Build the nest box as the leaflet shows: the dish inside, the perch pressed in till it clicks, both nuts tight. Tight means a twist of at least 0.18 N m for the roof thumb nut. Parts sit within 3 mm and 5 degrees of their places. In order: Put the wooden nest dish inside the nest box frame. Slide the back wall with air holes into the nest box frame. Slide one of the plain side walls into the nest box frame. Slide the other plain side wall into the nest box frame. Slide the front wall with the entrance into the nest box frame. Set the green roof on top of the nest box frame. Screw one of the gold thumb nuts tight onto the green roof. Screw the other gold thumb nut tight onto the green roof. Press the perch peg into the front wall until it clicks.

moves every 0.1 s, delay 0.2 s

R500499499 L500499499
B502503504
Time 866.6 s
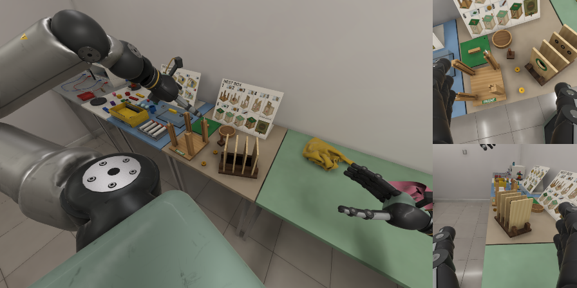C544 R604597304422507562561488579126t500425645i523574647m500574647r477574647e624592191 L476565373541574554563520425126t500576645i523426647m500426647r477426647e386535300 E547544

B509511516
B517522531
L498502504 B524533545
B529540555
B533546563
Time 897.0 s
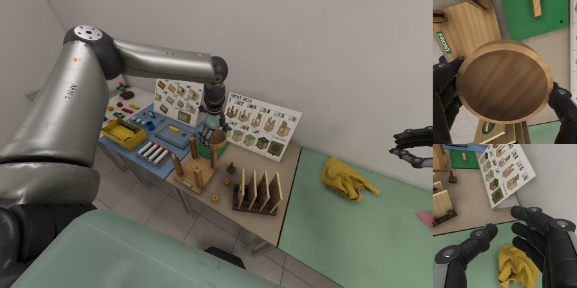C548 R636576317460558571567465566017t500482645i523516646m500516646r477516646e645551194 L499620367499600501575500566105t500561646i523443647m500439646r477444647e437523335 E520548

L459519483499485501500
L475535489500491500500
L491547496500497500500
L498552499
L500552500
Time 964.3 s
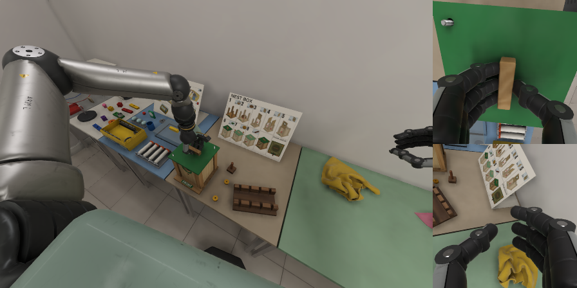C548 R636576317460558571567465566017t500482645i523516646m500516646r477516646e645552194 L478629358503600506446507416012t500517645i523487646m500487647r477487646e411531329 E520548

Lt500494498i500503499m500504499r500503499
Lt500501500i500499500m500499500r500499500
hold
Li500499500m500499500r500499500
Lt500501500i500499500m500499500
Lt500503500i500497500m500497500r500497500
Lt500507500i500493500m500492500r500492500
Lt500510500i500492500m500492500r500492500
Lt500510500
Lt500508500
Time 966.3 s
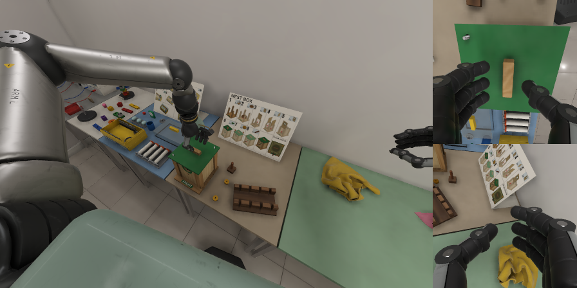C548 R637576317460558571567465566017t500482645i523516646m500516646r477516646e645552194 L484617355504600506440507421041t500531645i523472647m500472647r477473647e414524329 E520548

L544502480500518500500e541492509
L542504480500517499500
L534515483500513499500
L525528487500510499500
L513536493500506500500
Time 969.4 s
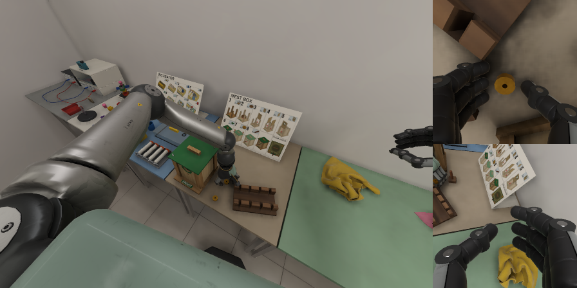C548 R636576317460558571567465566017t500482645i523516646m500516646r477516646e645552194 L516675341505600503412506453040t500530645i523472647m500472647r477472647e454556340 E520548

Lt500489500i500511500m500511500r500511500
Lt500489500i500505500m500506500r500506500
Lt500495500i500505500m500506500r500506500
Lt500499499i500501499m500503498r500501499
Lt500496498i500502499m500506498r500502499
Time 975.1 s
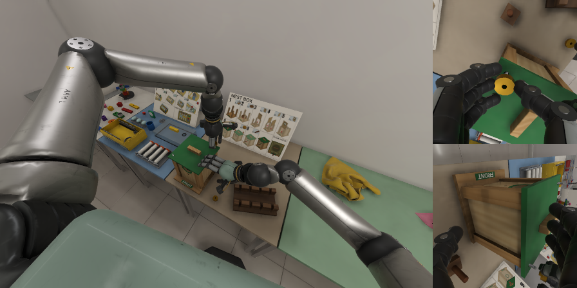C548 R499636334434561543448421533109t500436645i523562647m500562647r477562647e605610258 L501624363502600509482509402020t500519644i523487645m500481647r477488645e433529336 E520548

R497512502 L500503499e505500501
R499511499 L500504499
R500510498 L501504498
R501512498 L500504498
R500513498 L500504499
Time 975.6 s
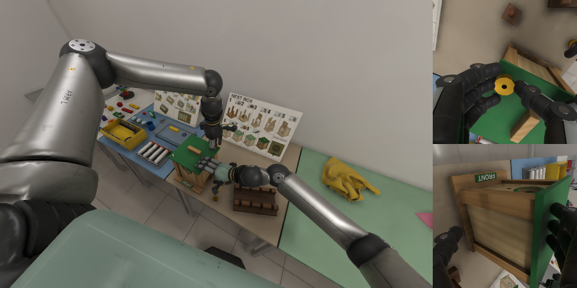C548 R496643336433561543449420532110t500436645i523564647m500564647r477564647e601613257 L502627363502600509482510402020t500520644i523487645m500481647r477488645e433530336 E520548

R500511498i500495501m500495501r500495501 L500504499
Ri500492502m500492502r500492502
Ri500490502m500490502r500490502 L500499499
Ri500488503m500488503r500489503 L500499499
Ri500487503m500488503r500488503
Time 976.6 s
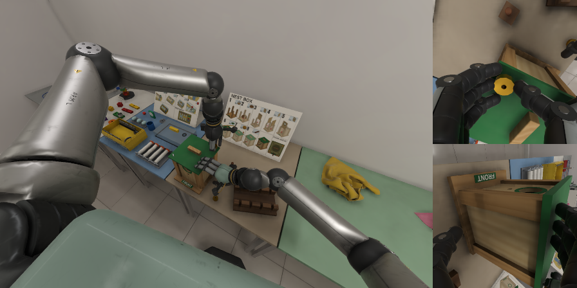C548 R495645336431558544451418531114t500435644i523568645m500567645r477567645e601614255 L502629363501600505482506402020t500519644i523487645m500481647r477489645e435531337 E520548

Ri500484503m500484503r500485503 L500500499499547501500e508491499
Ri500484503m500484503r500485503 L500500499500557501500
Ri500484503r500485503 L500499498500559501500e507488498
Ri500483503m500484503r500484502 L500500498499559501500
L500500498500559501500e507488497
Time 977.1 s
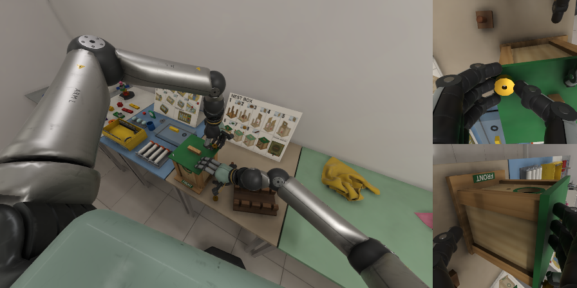C548 R495644337431557544451418531112t500436645i523565646m500565646r477565646e601614255 L502629363500600502422501437020t500519644i523487645m500481646r477488645e438528337 E520548

Ri500483503m500484502 L500499498500559500500
L500499498500559500500e508488497
Ri500483503m500484503r500485503 L500500498500559501500
Rr500485503 L500500498500559501500
L499499498500558501500e506496499
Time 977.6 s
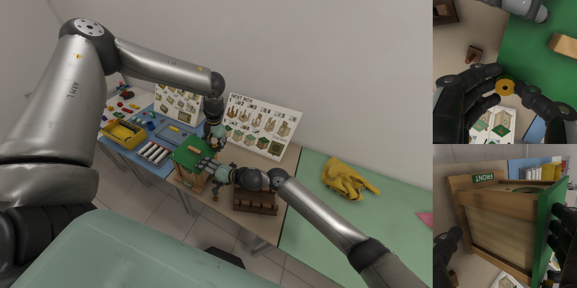C548 R495644337431557544451418530110t500436645i523564647m500563646r477563646e601614255 L502629363500600501410499543020t500520644i523487645m500482646r477488645e441522335 E520548

Rm500484502 L499499498500556501500
Ri500483502 L499500499500555500500e503500500
L500500499500556500500t500491498m500508498e501503501
Rm500484502 L500499499500556501500e501503501
Rr500485502 L500499499500557501500e501502501
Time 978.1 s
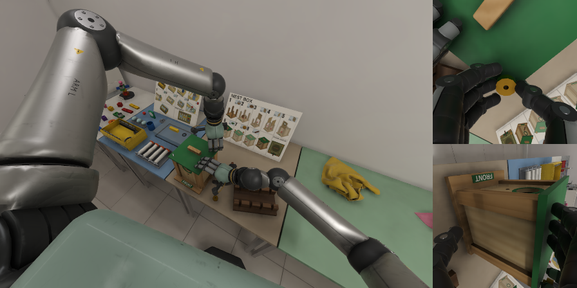C548 R495644337431557544452418530110t500436645i523563647m500563646r477563647e601614255 L501629363500600501496499600020t500521644i523487645m500483646r477488645e443518334 E520548

L500500499500556500500
L500500499500556500500e501500500
L500500498501556500500e501502501
L500500499501556500500e500503501
L500500499500556501500
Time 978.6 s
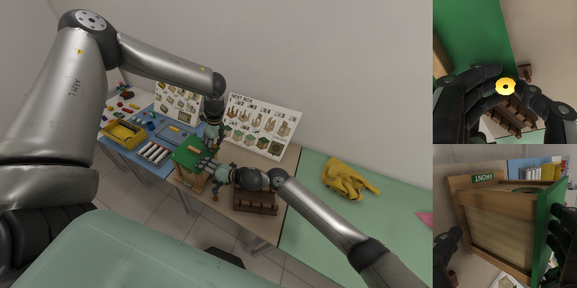C548 R495644337431557544452418530109t500436645i523563646m500563646r477563647e601614255 L502629363499600501586500551020t500521645i523487645m500483647r477488645e443518335 E520548

L500500498500556501500e502502501
L500500498500557500500
Rr500486502 L499500498500558500500
L499500498500558500500t500496499m500506498
L500500498500558501500t500499500m500501500
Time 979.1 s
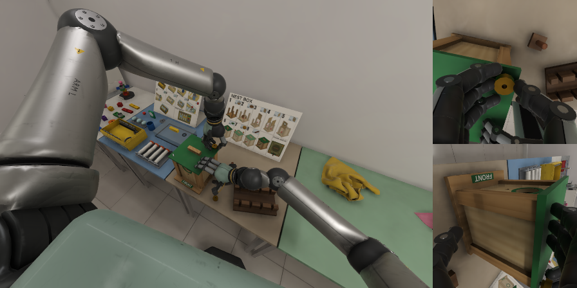C548 R495644337431557544452418530109t500436645i523563646m500563646r477562647e601614255 L502629363499600501586501448020t500519645i523487645m500481647r477488645e444518334 E520548

Ri500484503m500485503 L500500499500537501500t500501500i500499500m500501500r500499500e502501500
L500500499500490500500t500502500m500501500e489520507
Rm500485503 L499500500500454499500i500498500m500501499r500498500
L498500500500442499500t500502500i500498500m500500499r500498500
Rr500486502 L500500500500441499500t500505500i500495500m500497499r500495500
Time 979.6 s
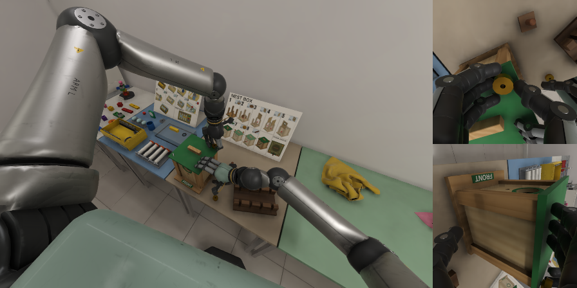C548 R495643337431557544452418531110t500436645i523563647m500563647r477563646e601614256 L502629363499600502557502418024t500520645i523487645m500479648r477488645e444518334 E520548

L500499500500441500500t500509500i500489501m500493499r500488501
L499499500500442500500m500494500
L500500500500441500500t500504500i500492501r500491501e497511503
Rm500485502 L500500500500441499500m500499500r500495501
L500500500500441499500e498509502
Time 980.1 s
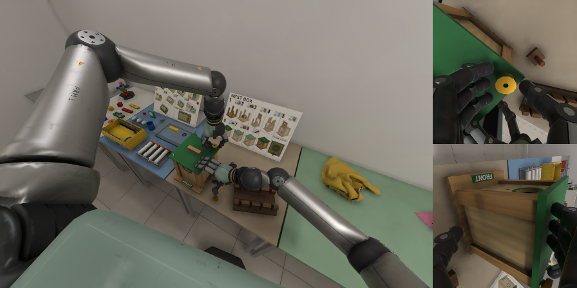C548 R495643337431557544452418530110t500436645i523563647m500563647r477563646e601614256 L501629363499600501599501515037t500528645i523477646m500473647r477477646e439526337 E520548

L499500500500441500500
Rr500487502 L500499500500442500500i500499501e501508502
L500500500500441499500e500500500
Ri500483502 L500500499500442499500
L500499499500442500500e501504501
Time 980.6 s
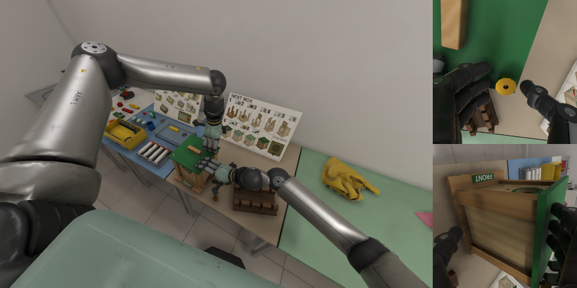C548 R495644337431557544452418530110t500436645i523563647m500563647r477563646e601614255 L502629363499600501528499596038t500529645i523473646m500473647r477473646e438531338 E520548

Rr500487503 L499500500499441500500e501499500
L500500500500440499500e502498500
L500500500500440500500e500500500
Ri500484502 L500500499500442500500e501499500
L500499499500441499500
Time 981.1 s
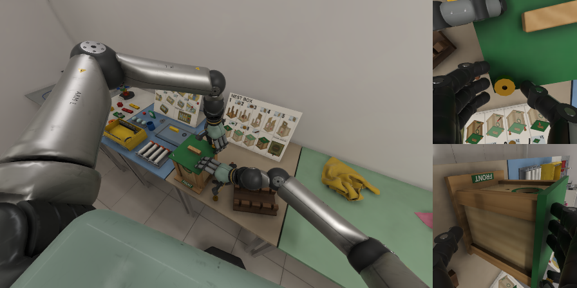C548 R495644337431557544452418530109t500436645i523563647m500563647r477563647e601614255 L502629363499600501426499567038t500529645i523473647m500473647r477473646e437531338 E520548

Rr500487502 L500499500500442499500e501500500
L499500500500441500500e502499500
L500499500500440500500t500497500i500504500m500503500r500503500e501499500
L500501499500442499500t500493500i500507500m500506500r500506500e500499500
L500500499500441499500t500490500i500510500m500510500r500509500
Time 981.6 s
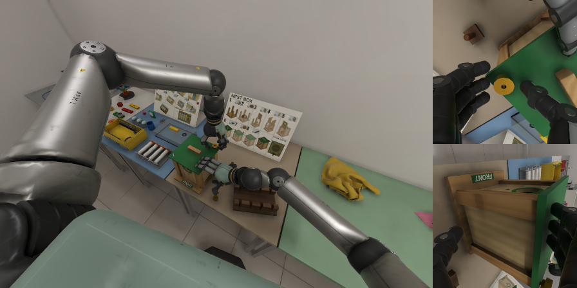C548 R495643337431557545452418530109t500436645i523563647m500563647r477563647e601614255 L502629363499600501407500463038t500529645i523473647m500473647r477473646e437531338 E520548

L500499500500440499500t500489500i500506500m500511500r500510500
L499500500500453500500t500495500i500506500m500501500r500505500e498507501
L499500499500476500500t500499500i500502500m500502500
Lt500497498i500502499m500503498
Lt500494497i500503498m500507498r500502499
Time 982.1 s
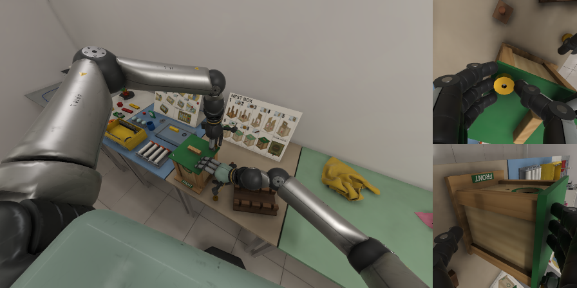C548 R495643337431557544452418530109t500436645i523563647m500563647r477563647e601614255 L501629363499600501479501402023t500520645i523483647m500479647r477484647e436533338 E520548

Lt500491496i500504498m500508497r500503498
Rr500487501 Lt500492497r500503499
Lm500508498
L500499501
Lt500493498
Li500501500
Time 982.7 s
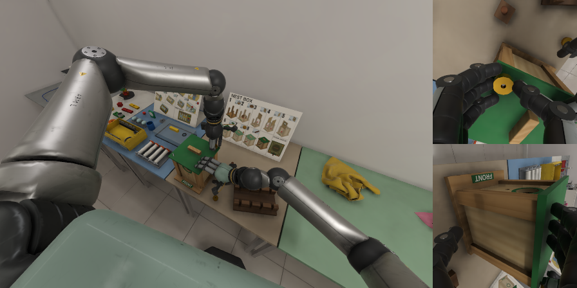C548 R495643337431557544452418531109t500436645i523563646m500563647r477563646e601614256 L502629363499600501481501402020t500518644i523487645m500480647r477487645e436533338 E520548

Rr500488502 Lt500492498
Lr500501500
L500500500500502500500m500508498
Rm500486502r500488503 L500500500500522500500e505487498
L500500500500546500500t500492497
L500499500500558500500e506487498
L500499500500560501500t500492497i500501500m500509497
L500500500500559501500
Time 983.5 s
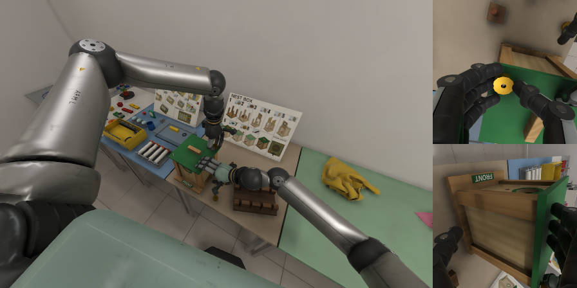C548 R495643337431557544452418531110t500436645i523563646m500563647r477563647e601614256 L501629363500600501449501414020t500518645i523488645m500480647r477488645e438530338 E520548

L501500499500559500500
L501500499500559500500
L501500499500559501500e509487497
Rr500487502 L501499498500560501500
Ri500483503 L501499498500560501500
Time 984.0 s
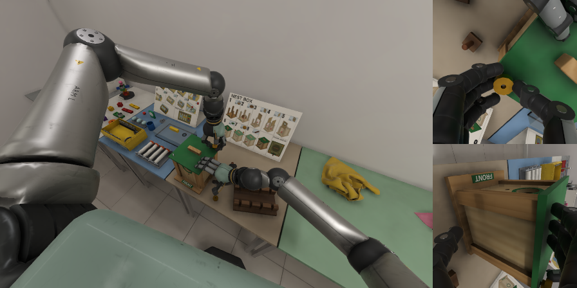C548 R495644337431557544452418530110t500436645i523563646m500563646r477563647e601614255 L501629364500600501400500508020t500518644i523489645m500480647r477488645e439525336 E520548

Rm500485502 L500500498499558501500e509489497
L500500498499556500500
L500500498500556500500e502500500
L499499497500556501500e500503501
L499500498500557501500e501503501
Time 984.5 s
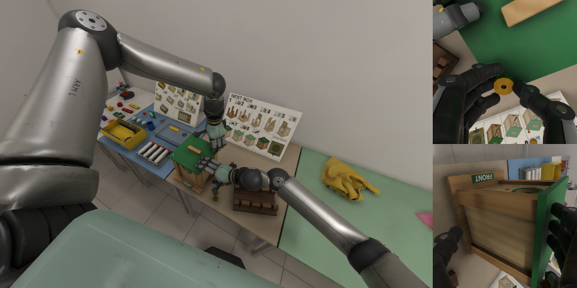C548 R495644337431557544452418530109t500436645i523563647m500563646r477563647e601614255 L501629364499600501463499593020t500518645i523489645m500480647r477488645e443518334 E520548

L499500498500556500500t500491497m500508498e501502501
L499499498500556500500e501502501
L499500498500555501500
L498500498500556501500e502500500
L498499498500557500500e499504501
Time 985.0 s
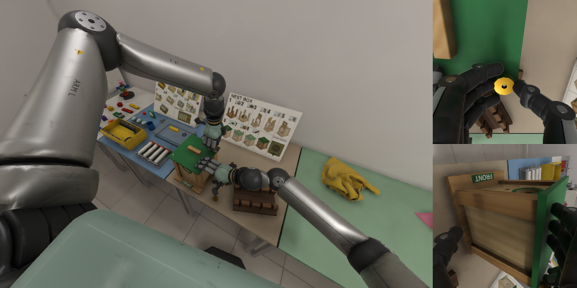C548 R495644337431557544452418530110t500436645i523563647m500563646r477563647e601614255 L502629364499600501564500577020t500519645i523489645m500481647r477488645e443519335 E520548

L498500499500556500500t500490497e500502501
L498500499500556501500e502499500
Ri500483502 L498500499501556501500e502500500
L498500499500556500500e499503501
L498500500500556500500t500494498m500506498e500502501
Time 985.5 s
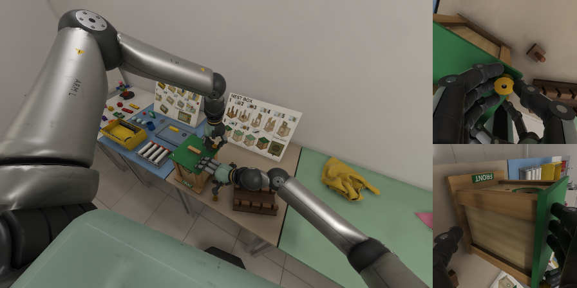C548 R495644337431557544452418530109t500436645i523563647m500563646r477563647e601614255 L502629363499600501598501481020t500519645i523489645m500481647r477488645e444518334 E520548

L498500500500557501500t500499500m500502500
L498500500500544501500t500501500m500500499
L499500500500500500500t500501500i500499500m500499500r500499500
L499500500500459499500t500501500i500498500r500498500e490519506
L499500500500443499500t500501500m500499500
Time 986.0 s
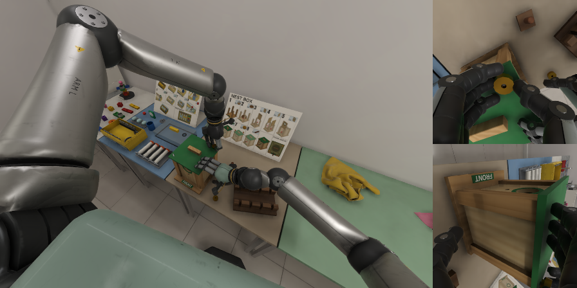C548 R495644337431557544452418531109t500436645i523563646m500563646r477563647e601614256 L501629364499600501537502407022t500519645i523489645m500480647r477488645e444517334 E520548

L498500500500441500500t500504499i500495500m500497499r500495500
Rm500486503 L499499501500441500500t500508499i500489501m500494499r500490501
L500499500500441500500t500509499i500488501m500494500r500489501
L500500500500441500500t500506500i500490501m500496500r500491501e498511503
L500500500500441499500t500502500i500494501m500499500e500507502
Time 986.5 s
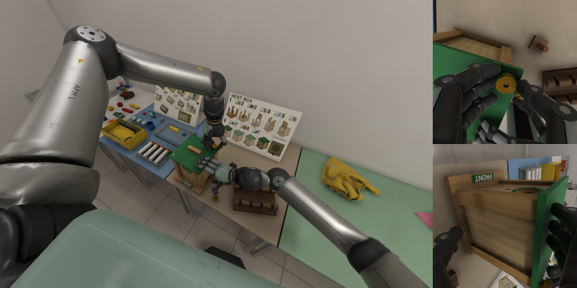C548 R495644337431557544452418531109t500436645i523563646m500563646r477563647e601614256 L501629364499600501597501478030t500524645i523484645m500476647r477482646e440525337 E520548

L500500500500442499500
Rr500488502 L499500499500442500500
L499500499500440500500e499510502
Ri500483503 L500499500500441500500e500504501
L500499500500441499500e504498500
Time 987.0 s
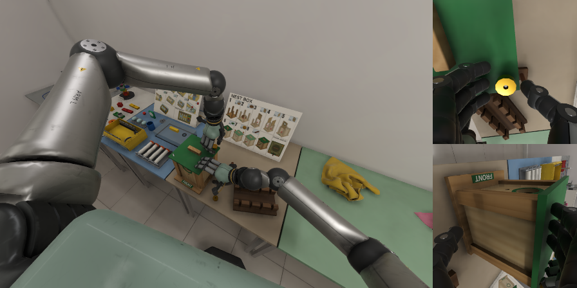C548 R495644337431557544452418530110t500436645i523563646m500563647r477563647e601614255 L501629363499600501562500578039t500529645i523474647m500473647r477474646e438531338 E520548

L500500500500441499500e502499500
Rm500485502 L500500499500442500500e500501500
L500500499500441500500e502499500
L500499500500440499500
L500500500500440499500e500500500
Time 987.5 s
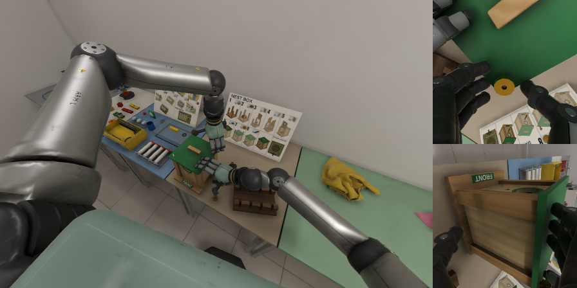C548 R495644337431557544452418530110t500436645i523563647m500563647r477563647e601614256 L501629364499600501457499590039t500529645i523474647m500473647r477474646e437531338 E520548

L499501499499441499500
L500499499500441500500e502498500
L499500500500441500500e503498500
L501499500500441499500t500498500i500502500m500503500r500502500e502498500
L500500499500442499500t500494500i500506500m500506500r500506500e501499500
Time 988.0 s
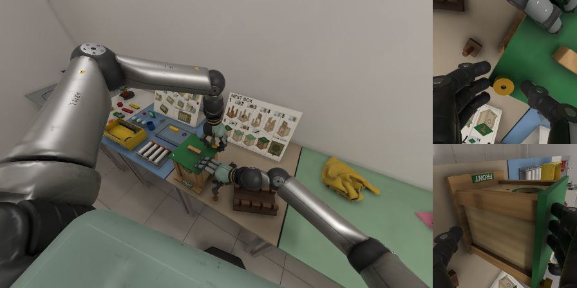C548 R495644337431557544452418530110t500436645i523563647m500563647r477563647e601614255 L501629363499600501400499500039t500529645i523474647m500473647r477474646e437531338 E520548

L499499500500441500500t500491500i500509500m500509500r500509500
L499500500500441500500t500489500i500511500m500511500r500510500
L499500500500448499500t500495500i500505500m500505500r500505500e500505501
Ri500482502 L500500499500472499500t500495500i500504500m500500499r500504500
L500499499500491500500t500498499i500500499m500503498r500500499
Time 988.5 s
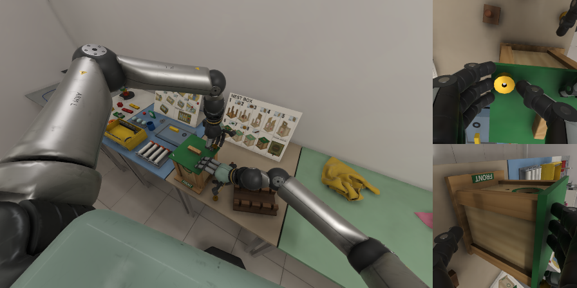C548 R495644337431557544452418530110t500436645i523563647m500563647r477563647e601614256 L501629364499600501457501410024t500522645i523482647m500480647r477482647e437533338 E520548

Lt500494498i500502499m500506498r500502499
Lt500492497i500503499m500509498r500503499
L500500500500508500500i500503499m500508498
L500500500500530500500t500491497i500503499m500508498r500503499
L500500499500550500500e503489498
